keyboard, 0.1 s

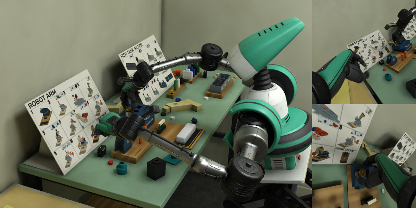R -102 779 1683, 1 100 0, -55 0 84, 33, tips 14 23 124, 24 71 125, 6 72 125, -10 40 61, -21 39 55. L -125 675 1246, -5 85 52, 66 42 -62, 9, tips 15 -30 124, 15 -64 125, 6 -43 74, -9 -40 66, -21 -39 60. Base. Camera 910, 1 41 91, 100 -2 0

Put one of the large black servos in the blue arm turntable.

R> d1 r13 x1 index 0 -1 0 ring 0 0 1 little 0 1 2 L> a5 f9 w16 k1 z6
